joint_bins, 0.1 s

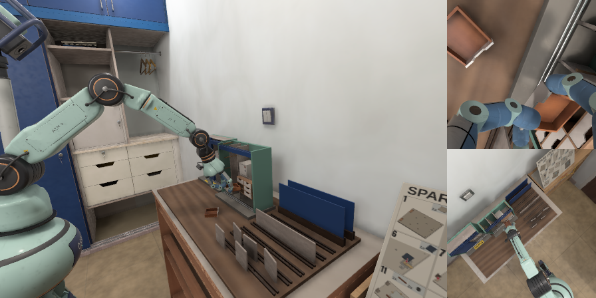R joints 10 43 83 2 30 -1, 656 -120 121, 34 -6 -94, 92 -17 34, 38, tips 0 10 127, 32 17 148, -31 17 148. Torso joints 319. Base. Camera 258 -852 476, 48 85 -21, 86 -51 -8

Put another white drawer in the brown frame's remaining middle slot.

128 129 127 129 129 125 42 128 128 128 128 128 128 128 128 128 128 128 128 128
